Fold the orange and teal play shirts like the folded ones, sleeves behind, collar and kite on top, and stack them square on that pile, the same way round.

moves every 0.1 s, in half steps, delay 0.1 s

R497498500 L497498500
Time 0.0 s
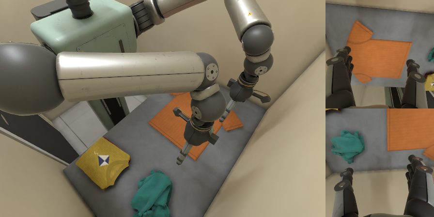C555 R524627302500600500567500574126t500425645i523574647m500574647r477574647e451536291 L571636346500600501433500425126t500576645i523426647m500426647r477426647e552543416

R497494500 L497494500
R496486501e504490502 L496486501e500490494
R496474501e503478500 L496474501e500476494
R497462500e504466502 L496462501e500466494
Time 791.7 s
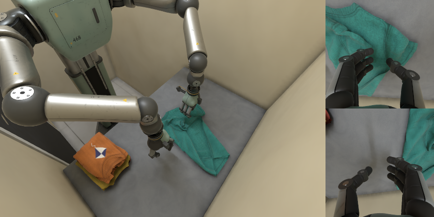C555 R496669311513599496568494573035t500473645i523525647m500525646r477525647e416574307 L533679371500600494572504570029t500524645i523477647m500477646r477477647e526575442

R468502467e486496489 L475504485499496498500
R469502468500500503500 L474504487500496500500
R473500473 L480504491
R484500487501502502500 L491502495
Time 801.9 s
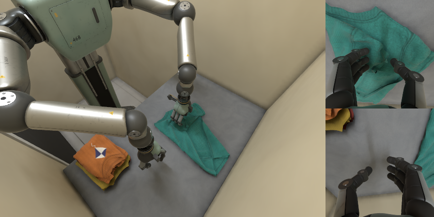C555 R487669301511599496569495572035t500473645i523525647m500525646r477525647e409573303 L523686365502600496569502572050t500535645i523467646m500467646r477467647e522580434

L502522506501500502500
L498512504
hold
hold
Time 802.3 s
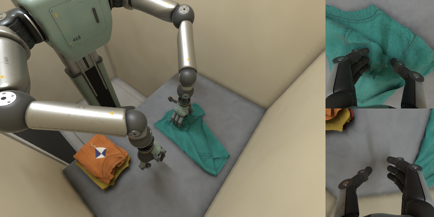C555 R487669301511599496569495572035t500473645i523525647m500525646r477525647e409573303 L524690365501600497569502572050t500535645i523467646m500467646r477467647e521583433

L500498503
hold
Lt500496500i500503500m500503500r500504500
L497500500t500495500i500505500m500505500r500505500
L496500498t500495500r500505500
L496498498t500494500i500505500m500505500r500505500
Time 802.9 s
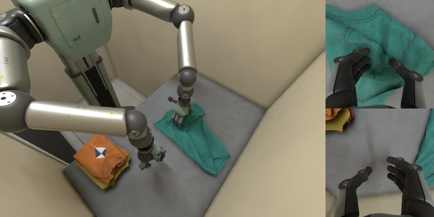C555 R487669301511599496569495572035t500473645i523525647m500525646r477525647e409573303 L524691365501600497569502572045t500532645i523470646m500470646r477470647e521583433

L497498500t500494500i500505500m500505500r500505500
R500498503 L497498500t500494500m500505500r500505500
L496500501t500494500i500504500m500505500r500505500
L494500499t500494500i500505500m500505500r500505500
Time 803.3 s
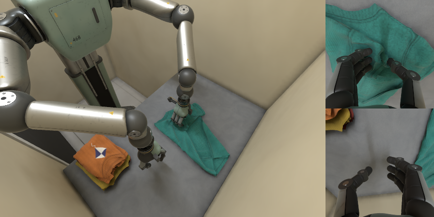C555 R487669301511599496569495572035t500473645i523525647m500525646r477525647e409573303 L523690364501600497569502572033t500526645i523474646m500475646r477475647e521583433

Lt500494500m500505500r500506500
L497498500499500498500t500494500i500505500m500505500r500506500
L496500498t500494500i500505500m500505500r500506500
Lt500494500m500505500r500506500
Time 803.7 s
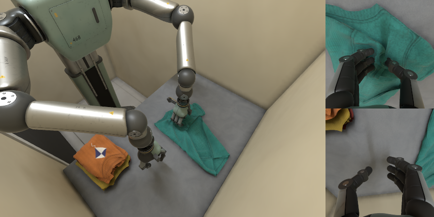C555 R487669301511599497569495572035t500473645i523525647m500525646r477525647e410573303 L523690364501600496569502572022t500520645i523479646m500480647r477481647e521583432

L497500500t500494500i500505500m500505500r500506500
L497498500t500494499i500505500m500505500r500506499
L494500499t500494499m500505500r500506499
Lt500494500i500505500m500505500r500506500
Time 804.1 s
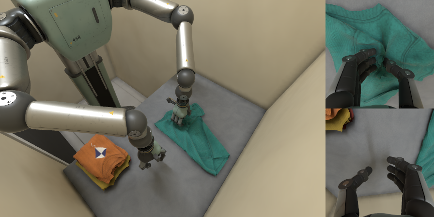C555 R487669301511599496569495572035t500473645i523525647m500525646r477525647e410573303 L522690363502600496569502572011t500514645i523484647m500485647r477487647e520583432

L497500500t500495500i500505500m500505500r500505500
Lt500495500i500505500m500506500r500505500
Lt500494500i500505500m500506500r500506500
Lt500494499i500505500m500507499r500506500
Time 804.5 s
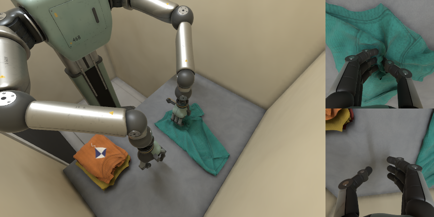C555 R487669301511599496569495572035t500473645i523525647m500525646r477525647e410573303 L522690363502600496569502572004t500510646i523488647m500488648r477492647e520583431

Lt500497499i500506500m500503499r500506500
Li500506499r500506499
Li500506499
Lt500498499i500506500
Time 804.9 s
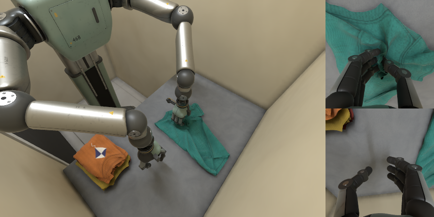C555 R487669301511599496569495572035t500473645i523525647m500525646r477525647e410573303 L522690363502600496569502572003t500509646i523493647m500488648r477497647e520583431

Li500506500
Lt500496498i500501499m500504498
Lt500490496i500504497m500507497r500505498
Lt500485493i500506496m500510496r500508497
Lt500482491i500508496m500512496r500509496
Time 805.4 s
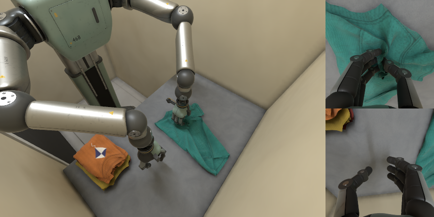C555 R487669301511599497569495572035t500473645i523525647m500525646r477525647e410573303 L522690363502600496569502572003t500509646i523495647m500488648r477499647e520583431

L498500504
hold
Lt500486493
hold
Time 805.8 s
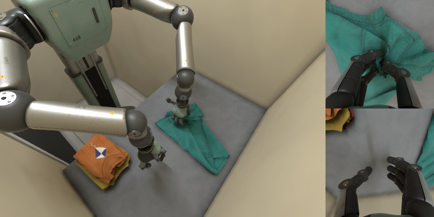C555 R487669301511599496569495572035t500473645i523525647m500525646r477525647e410573303 L522690363502600496569502572000t500505644i523500645m500487648r477505644e520583432

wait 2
L500494503
L501488504499500498500
L501484504r500501499
L500480503499500498500
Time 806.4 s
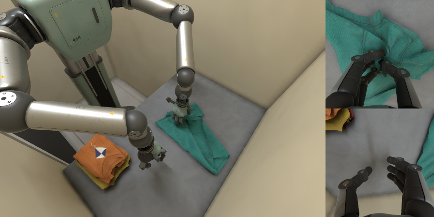C555 R487669301511599497569495572035t500473645i523525647m500525646r477525647e410573303 L522689363502600496569502572000t500503644i523501644m500486649r477506644e521582432

L498478501497500500500
L497478500496500498500r500501500
L496480501497500500500
L496482501497500500500
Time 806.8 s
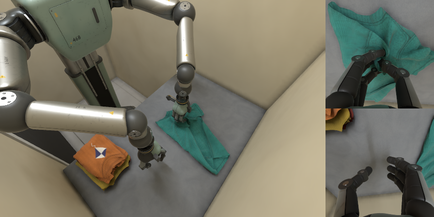C555 R487669301511599496569495572035t500473645i523525647m500525646r477525647e409573303 L522685363503600494569503572000t500502643i523502643m500486649r477507643e522580434

hold
hold
hold
hold
L497494500
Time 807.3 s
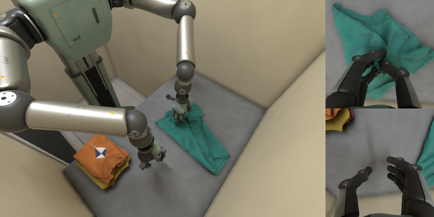C555 R487669301511599496569495572035t500473645i523525647m500525646r477525647e409573303 L522683363503600493569503572000t500502643i523502643m500486649r477507643e523579435

L495488497
L492486493497500500500
L489486493
L491484495497500500500
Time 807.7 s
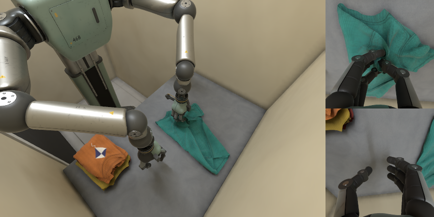C555 R487669301511599497569495572035t500473645i523525647m500525646r477525647e410573303 L521681362503600492569504572000t500502643i523502643m500486649r477507643e523579435

L492484493497500500500e499490496
L493486495497500500500e499490496
L491488495497500500500
L495492497
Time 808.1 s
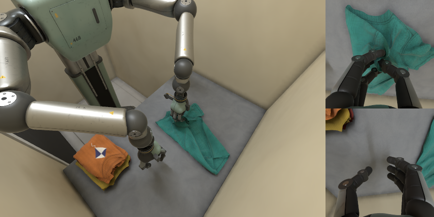C555 R487669301511599497569495572035t500473645i523525647m500525646r477525647e409573303 L519678360503599490569505572000t500502643i523502643m500486649r477507643e523577435

hold
hold
hold
R497498493 L494492499499500498500
R492496484 L491484495
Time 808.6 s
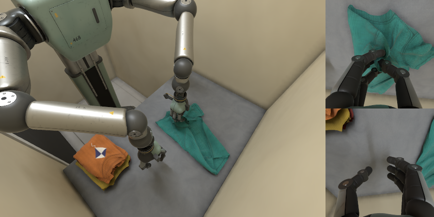C555 R487669301511599497569495572035t500473645i523525647m500525646r477525647e409573303 L519678360503599489569505572000t500502643i523502643m500486649r477507643e523576435

R491496479 L490482490497500500500
R492496478497500500500 L487482490496500498500
R493496475 L487482490496500498500
R493494472 L487482490497500500500
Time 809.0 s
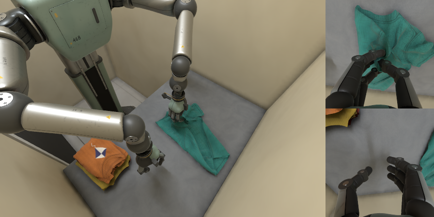C555 R486669296511599496569496572035t500473645i523525647m500525646r477525647e408573303 L517674357505599487569506572000t500502643i523502643m500486649r477507643e523575435

R491494474 L484482487497500500500
R491496474497500500500 L482482484496498498500
R492496471 L481484482496500498500
R493494472 L481486482494500499500
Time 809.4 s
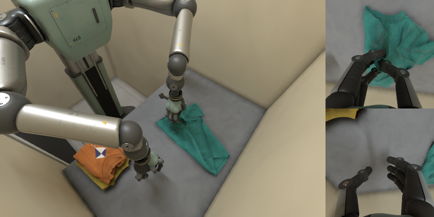C555 R484669290511599494569496572035t500473645i523525647m500525646r477525647e407572302 L513671354505599484569508572000t500502643i523502643m500486649r477507643e522574433

R493494469 L481488482494500499500
R493494469497500500500 L479488481494502499500
R495494468 L477488478494502499500
R495494468497500500500 L475488476494502499500
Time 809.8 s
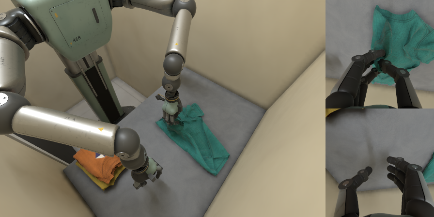C555 R483668283511599494569497572035t500473645i523525647m500525646r477525647e406572302 L509668349506598481569510571000t500502643i523503643m500486649r477507643e521574431

R496494470 L475492476494502499500
R496494473497500500500 L474494475494502499500
R495496478 L475496476496502501500e488500479
R496498483498500501500 L475498476494504502500e489500480
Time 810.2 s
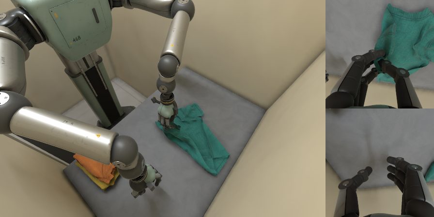C555 R483667276511599492569498573035t500473645i523525647m500525646r477525647e407572302 L504667343506597477570513570000t500502643i523503643m500486649r477507643e520574428

R496498485 L477506478493502501500
R496498488498500501500 L477514478494502499500
R497496490 L477516478496502501500
R497498493 L477520478496502501500
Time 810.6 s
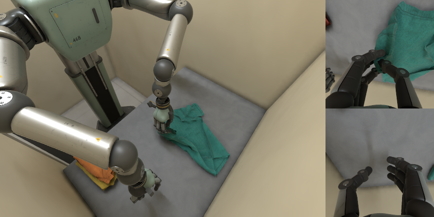C555 R482667272510599492569499573035t500473645i523525647m500525646r477525647e408572302 L499669337504596473572516568000t500502643i523503643m500486649r477507643e517575424

R498498494498500501500 L478522479496502501500
R497498497 L479522481496502501500
L482520484496502501500
L482518484496500501500
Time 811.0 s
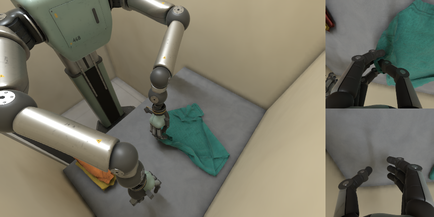C555 R482667270510599491569500573035t500473645i523525647m500525646r477525647e409572303 L494674332503595470572518567000t500502643i523503643m500486649r477507643e514579421

L483514485496500501500
L483516485
L484516487497500500500
L486514489497500500500
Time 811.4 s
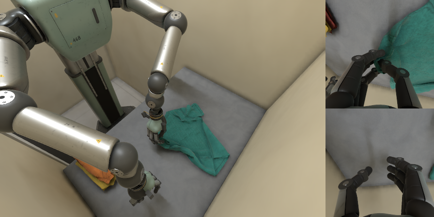C555 R482667270510599491569500573035t500473645i523525647m500525646r477525647e409572303 L491678328502595468572520566000t500502643i523503643m500486649r477507643e512582418

L488514489497500503500
L490514490
L489512493
L491510495497500500500
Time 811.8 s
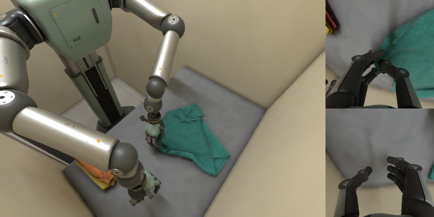C555 R482667270510599491569500573035t500473645i523525647m500525646r477525647e409572303 L488682325501594467572522566000t500502643i523503643m500486649r477507643e510585416

hold
L498500501
hold
hold
hold
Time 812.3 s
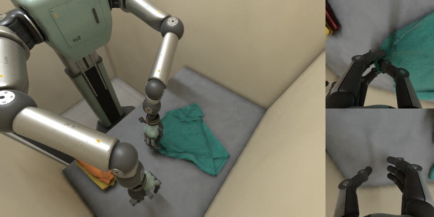C555 R482667270510599491569500573035t500473645i523525647m500525646r477525647e409572303 L487683324502594466572523566000t500502643i523503643m500486649r477507643e509587415

hold
hold
R499496506
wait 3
L503492507502500499500
L509486511504500499500
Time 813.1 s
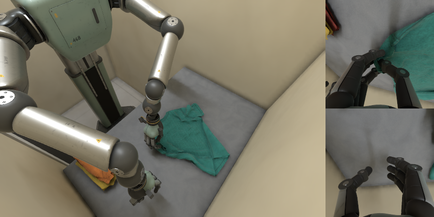C555 R482667270510599491569500573035t500473645i523525647m500525646r477525647e409572303 L487683325502594466572522566000t500502643i523503643m500486649r477507643e509587415

R498498504 L511484514504500499500
L513484516504500499500
L514484517504502499500e503480497
L514484517506502498500e503480500
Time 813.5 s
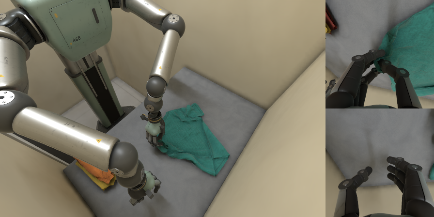C555 R482667270510599491569500573035t500473645i523525647m500525646r477525647e409572303 L490679328502595470573519566000t500502643i523503643m500486649r477507643e510583416

L515486519506500498500
L516488520507498499500
L519490523509498498500
L520490525509498495500
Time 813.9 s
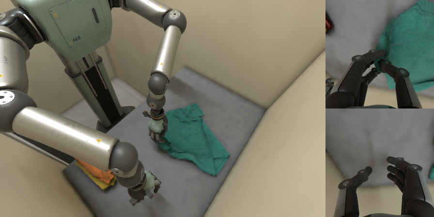C555 R482667270510599491569500573035t500473645i523525647m500525646r477525647e409572303 L494677331503597474573515567000t500502643i523503643m500486649r477507643e511581416

L521492526509500495500
L520494525509500495500
L520500522509498495500
L518506522509498495500
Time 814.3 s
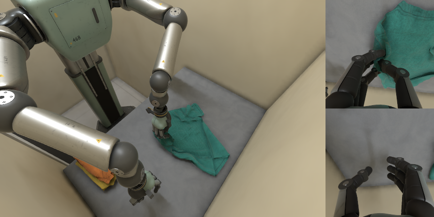C555 R482667270510599491569500573035t500473645i523525647m500525646r477525647e409572303 L498676336507598481573508568000t500502643i523503643m500486649r477507643e512579417

L516510523507498497500
L516514523507498497500
L518516522507498497500
L516516520507500497500
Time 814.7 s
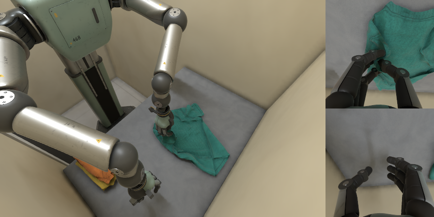C555 R482667270510599491569500573035t500473645i523525647m500525646r477525647e409572303 L502679340510599487572502570000t500502643i523503643m500486649r477507643e511579416

L514516520507500497500
L512514518507498497500
L511514517506498498500
L510514515506498498500
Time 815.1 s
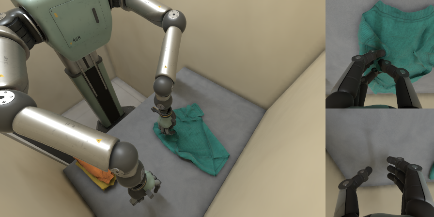C555 R482667270510599491569500573035t500473645i523525647m500525646r477525647e409572303 L506683344512599492571496570000t500502643i523503643m500486649r477507643e510580415

L510512512506498498500
L507510512504498499500
L505506509
L501502504502500499500
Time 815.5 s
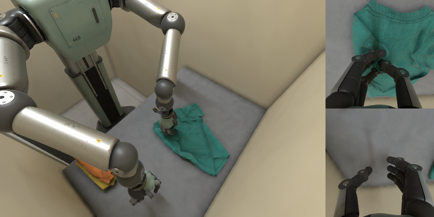C555 R482667270510599491569500573035t500473645i523525647m500525646r477525647e409572303 L508686346513599496570493571000t500502643i523503643m500486649r477507643e509582414

L500498503m500515494
hold
hold
hold
L504498505503500500500
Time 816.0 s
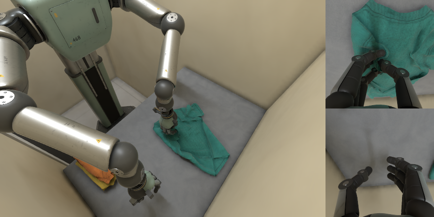C555 R482667270510599491569500573035t500473645i523525647m500525646r477525647e409572303 L508686346514599497570492571000t500501643i523503643m500486649r477507643e509582414

L507500505506498501500
L509502505508498501500
L509502505508498501500
L512502506507498499500
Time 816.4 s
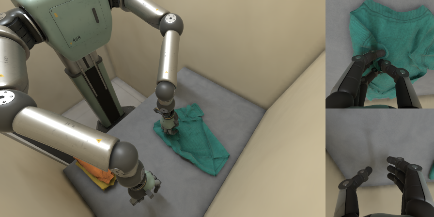C555 R482667270510599491569500573035t500473645i523525647m500525646r477525647e409572303 L509686347513599501570490571000t500501643i523503643m500486649r477507643e507582412

L509502505507498499500
hold
hold
hold
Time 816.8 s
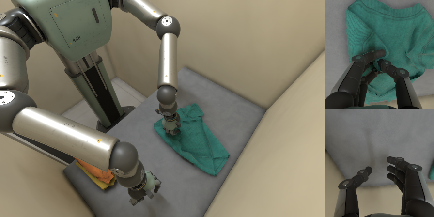C555 R482667270510599491569500573035t500473645i523525647m500525646r477525647e409572303 L511687347513599506569486571000t500501643i523503643m500486649r477507643e504583409

hold
L501496504
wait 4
L499500506t500492495i500499500m500514494r500499500
Lt500501499i500492502m500507496r500490502
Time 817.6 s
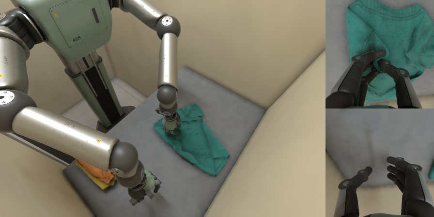C555 R482667270510599491569500573035t500473645i523525647m500525646r477525647e409572303 L511687347513599506569486571000t500501643i523503643m500486649r477507643e504583409

L501500504t500514501i500482503m500498497r500483502
L501500504t500520503i500480503m500494498r500479503
L501502507t500521503i500481502m500493499r500481502
L502500509501498502500t500513502m500494500r500486502
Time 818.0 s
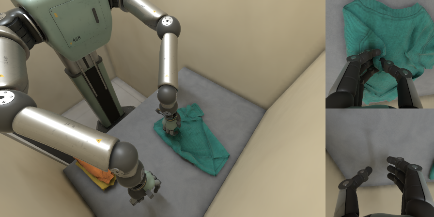C555 R482667270510599491569500573035t500473645i523525647m500525646r477525647e409572303 L511687348513599506569486571008t500510643i523489646m500485646r477494645e504583409

L503500507t500506500i500495500
L502498506500500500500i500499500m500499500r500496500
L503498507i500501500
L505498509
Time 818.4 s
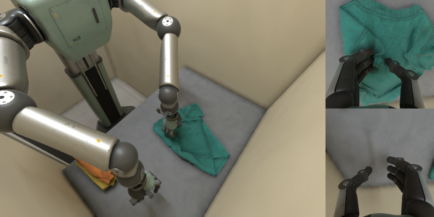C555 R482667270510599491569500573035t500473645i523525647m500525646r477525647e409572303 L512688348513599507568486572025t500522645i523479646m500479647r477481647e505583410

L508498509
L509498511
L511498514
L511498517
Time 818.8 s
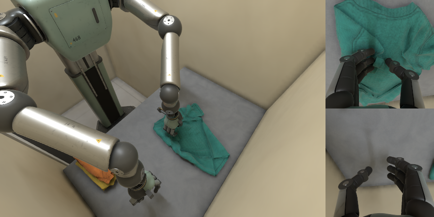C555 R482667270510599491569500573035t500473645i523525647m500525646r477525647e409572303 L514688350513599507568486572026t500522645i523480646m500479647r477480646e506583411

L512498518
L515498519e508494507
L517498517
L516498520
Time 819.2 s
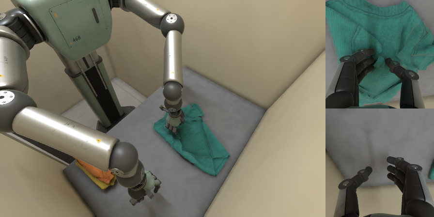C555 R482667270510599491569500573035t500473645i523525647m500525646r477525647e409572303 L517688353513599507568486572026t500522645i523480646m500479647r477480646e509582414

L519498523
L520498522
L522498524
L523500525
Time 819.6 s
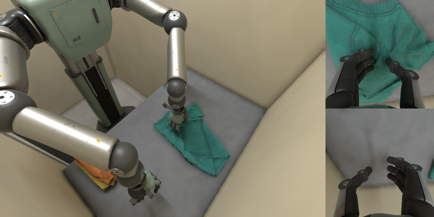C555 R482667270510599491569500573035t500473645i523525647m500525646r477525647e409572303 L521687357513599506568486572026t500522645i523480646m500479647r477480646e512581417

L524498527
L523498525
L514498517
hold
